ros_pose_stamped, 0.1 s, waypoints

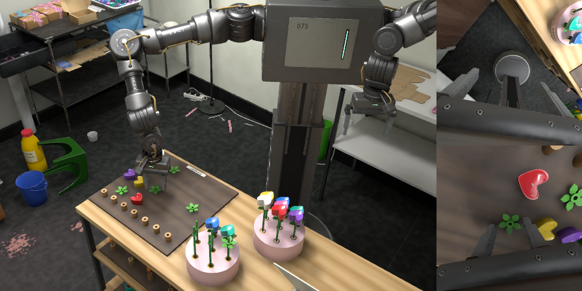R 345 -531 37, 0 0 -100, -7 -100 1, 51. L 364 131 321, 0 0 -100, 0 -100 0, 110. Camera 1430 -232 1043, -80 -6 -60, -7 100 0
right_pose: {position: {x: 0.3450, y: -0.5309, z: 0.0371}, orientation: {x: 0.999, y: -0.035, z: -0.001, w: 0.003}}
right_gripper: {position: 0.0512}
left_pose: {position: {x: 0.3644, y: 0.1307, z: 0.3206}, orientation: {x: 1.000, y: 0.001, z: 0.000, w: 0.001}}
left_gripper: {position: 0.1100}

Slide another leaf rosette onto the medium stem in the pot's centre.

right_pose: {position: {x: 0.3450, y: -0.5301, z: 0.0280}, orientation: {x: 0.999, y: -0.035, z: -0.001, w: 0.002}}
right_gripper: {position: 0.0522}
left_pose: {position: {x: 0.3649, y: 0.1307, z: 0.3205}, orientation: {x: 1.000, y: 0.001, z: 0.000, w: 0.001}}
